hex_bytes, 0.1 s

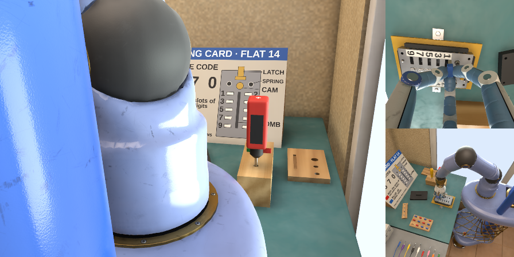R -59 356 699, -4 100 1, 62 1 78, 4, tips 0 -10 146, 11 6 146, -6 4 145. Base. Camera 1197, -1 36 93, 100 4 0

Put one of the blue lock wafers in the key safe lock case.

7E780182F800800800FFF800800800800800800800800800800800800
